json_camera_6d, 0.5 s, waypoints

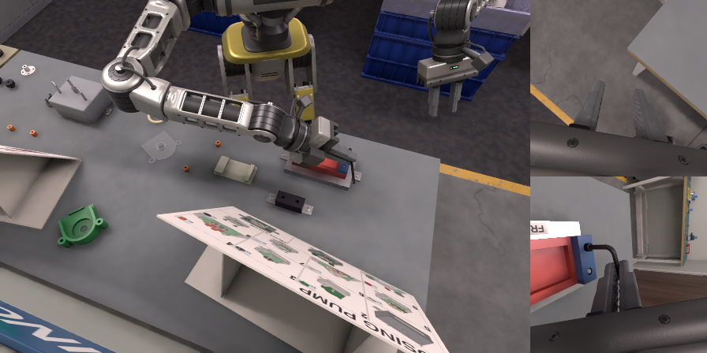R 184 -41 693, 88 30 37, 47 -42 -77, 4. L 419 -161 745, 22 77 59, -97 22 8, 34. Base. Camera 673, -2 -50 -86
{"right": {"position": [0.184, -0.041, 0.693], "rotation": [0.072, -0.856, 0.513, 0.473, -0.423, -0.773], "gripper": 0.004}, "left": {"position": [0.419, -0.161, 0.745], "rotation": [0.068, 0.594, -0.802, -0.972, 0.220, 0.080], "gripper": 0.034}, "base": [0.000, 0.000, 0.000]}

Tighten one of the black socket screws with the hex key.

{"right": {"position": [0.175, -0.044, 0.698], "rotation": [0.377, -0.803, 0.462, 0.441, -0.283, -0.851], "gripper": 0.000}, "left": {"position": [0.419, -0.161, 0.745], "rotation": [0.068, 0.594, -0.802, -0.972, 0.219, 0.080], "gripper": 0.034}, "base": [0.000, 0.000, 0.000]}
